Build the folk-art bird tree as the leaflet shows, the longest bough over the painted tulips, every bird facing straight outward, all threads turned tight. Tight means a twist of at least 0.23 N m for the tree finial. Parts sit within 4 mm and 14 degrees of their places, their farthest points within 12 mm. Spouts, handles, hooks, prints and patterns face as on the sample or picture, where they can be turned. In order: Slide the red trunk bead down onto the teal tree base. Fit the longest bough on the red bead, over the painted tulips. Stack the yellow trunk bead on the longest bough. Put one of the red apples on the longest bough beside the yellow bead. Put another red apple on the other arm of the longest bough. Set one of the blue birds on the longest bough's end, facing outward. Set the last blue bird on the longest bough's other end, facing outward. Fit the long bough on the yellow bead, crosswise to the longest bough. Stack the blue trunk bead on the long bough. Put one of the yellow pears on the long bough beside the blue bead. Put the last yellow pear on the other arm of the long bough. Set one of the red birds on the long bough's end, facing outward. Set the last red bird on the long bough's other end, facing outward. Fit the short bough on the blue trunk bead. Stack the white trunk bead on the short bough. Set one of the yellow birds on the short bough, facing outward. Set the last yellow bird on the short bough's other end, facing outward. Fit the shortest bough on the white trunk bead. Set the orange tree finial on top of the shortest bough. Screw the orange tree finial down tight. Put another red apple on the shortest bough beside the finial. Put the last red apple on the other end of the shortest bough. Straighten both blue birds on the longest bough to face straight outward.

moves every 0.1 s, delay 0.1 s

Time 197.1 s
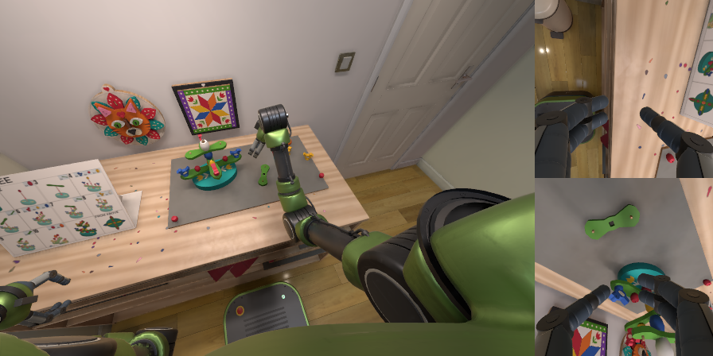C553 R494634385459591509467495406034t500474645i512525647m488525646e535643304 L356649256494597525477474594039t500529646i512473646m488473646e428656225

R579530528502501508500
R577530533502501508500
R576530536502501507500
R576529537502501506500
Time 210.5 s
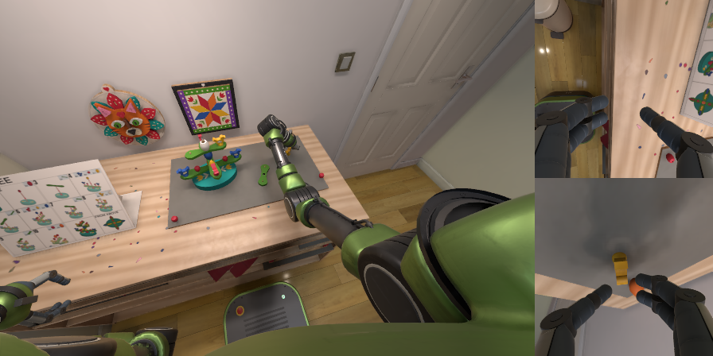C553 R527661421518583553409493542029t500477646i512523647m488522646e529629318 L356649256494597525477474594039t500529646i512473646m488473646e428656225

hold
R502504499
R502510499
R502517499
R501520499
R501519499
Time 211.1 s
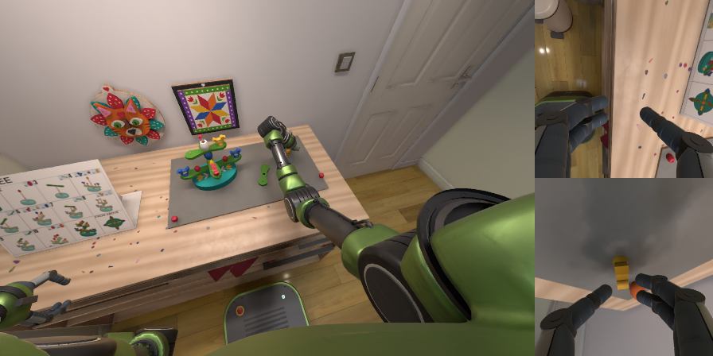C553 R527665421518583553409493542029t500477646i512523647m488522646e529630318 L356649256494597525477474594039t500529646i512473646m488473646e428656225

R501515499t500506499i500495499m500497500
R501509499i500494499m500496500
Rt500506500i500495500
Rt500505500i500496500m500496500
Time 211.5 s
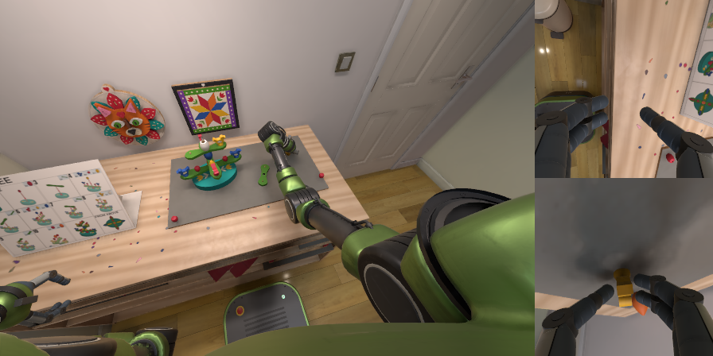C553 R528670421518583553409493542021t500481645i512519646m488520646e530631317 L356649256494597525477474594039t500529646i512473646m488473646e428656225

Rt500505500i500496500m500496500
Rt500505500i500495500m500496500
Rt500505500i500495500m500496500
Rt500502499i500499500m500499500
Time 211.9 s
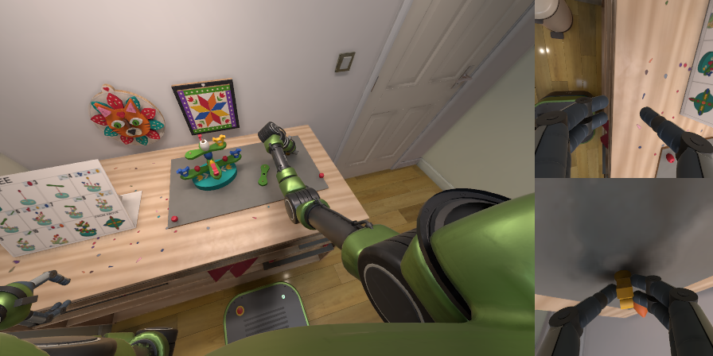C553 R528670421518583553409493542013t500486646i512515647m488516647e530631317 L356649256494597525477474594039t500529646i512473646m488473646e428656225

Rt500505498i500497499m500497499
Rt500506497i500496498m500496498
Rt500507498i500494498m500495499
Rm500495499
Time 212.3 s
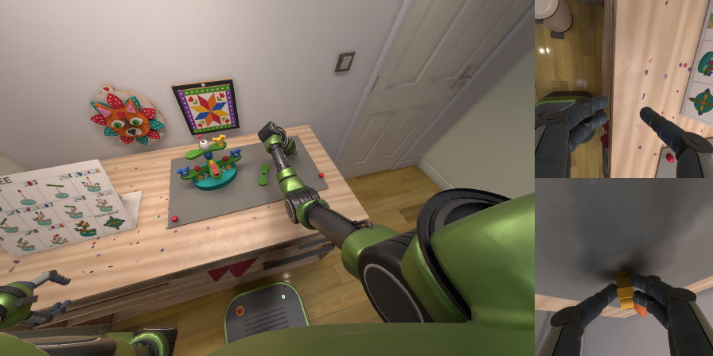C553 R528670421518583553409493542012t500486646i512515647m488516646e530631317 L356649256494597525477474594039t500529646i512473646m488473646e428656225

Rt500506498
hold
hold
R501497500
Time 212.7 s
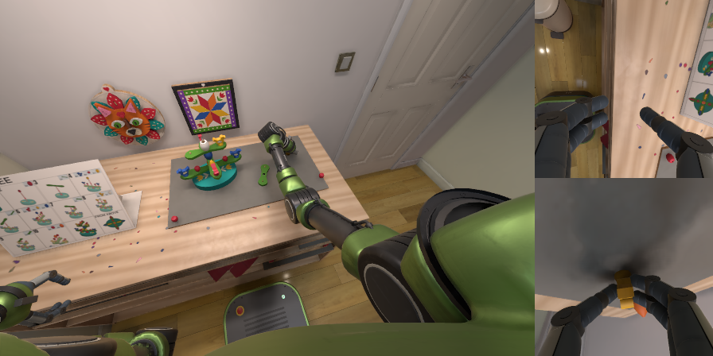C553 R528670421518583553409493542012t500487646i512515647m488516647e530631317 L356649256494597525477474594039t500529646i512473646m488473646e428656225

R501494500
R501486499501500501500
R500477498502500501500
R498461493506497502500
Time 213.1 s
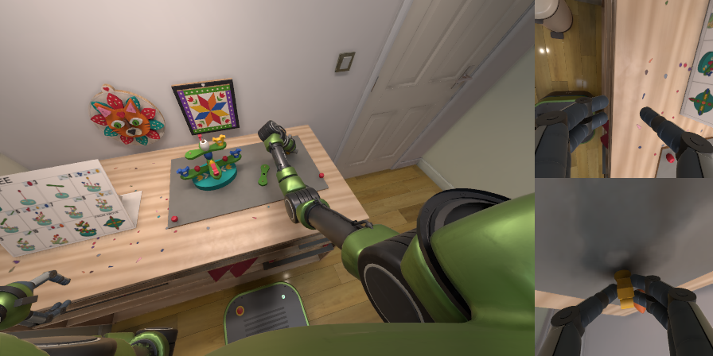C553 R528666421518582554409492542012t500487646i512515647m488516647e530631317 L356649256494597525477474594039t500529646i512473646m488473646e428656225

R496445488510494503500
R493431479511489502500
R491423473509483500500
R489420469504477496500
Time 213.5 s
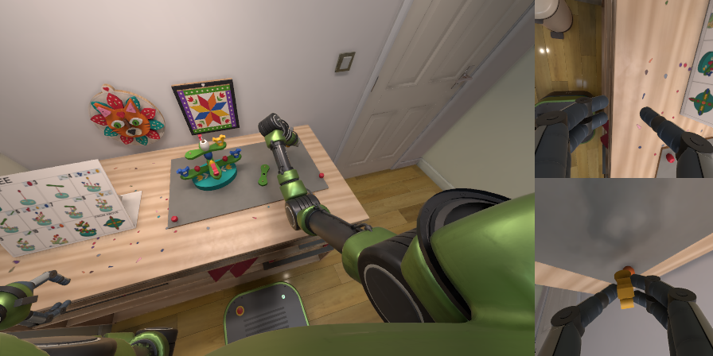C553 R525646416510576564406486531012t500487646i512515647m488516647e530636312 L356649256494597525477474594039t500529646i512473646m488473646e428656225

R487419468499471492500
R484419467495465488500
R479422466492460486500
R468433465491455486500
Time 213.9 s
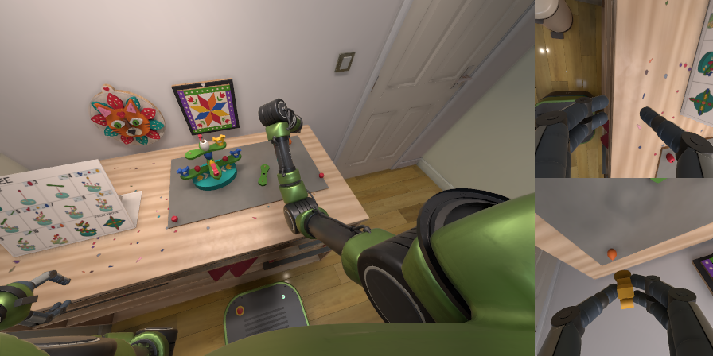C553 R519620406494578562400497495012t500487646i512515647m488516647e528635312 L356649256494597525477474594039t500529646i512473646m488473646e428656225

R456447464490453487500
R444466465490450488500
R437481467491449490500
R434492469492449492500
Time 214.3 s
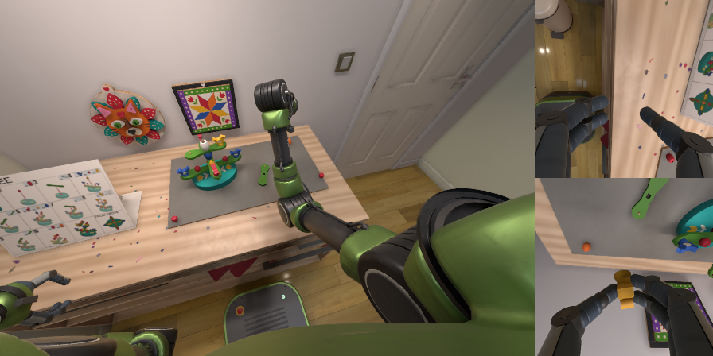C553 R502607394477586545417507444012t500487646i512515647m488516647e522630315 L356649256494597525477474594039t500529646i512473646m488473646e428656225

R433497471492449494500
R433499471492448497500
R432499471491448499500
R429499471491448502500
